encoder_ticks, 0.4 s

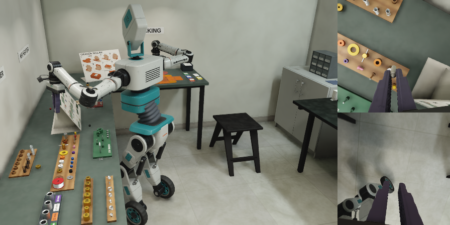R joints 87 109 -71 117 -77 107 -125, 242 -497 183, -6 6 -100, -70 -71 0, 19. L joints 98 108 -73 116 -87 113 -93, 251 541 211, 2 10 -100, 98 -18 0, 10. Torso joints 328. Base. Camera -1164 1577 899, 48 -78 -39, -85 -53 1
3039,3286,1244,3379,1168,3265,629,19,3160,3278,1219,3370,1058,3332,989,10,328,0,0,2048

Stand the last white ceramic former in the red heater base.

3045,3286,1241,3379,1168,3268,630,19,3031,3245,1360,3551,1191,3299,1273,9,327,0,0,2048
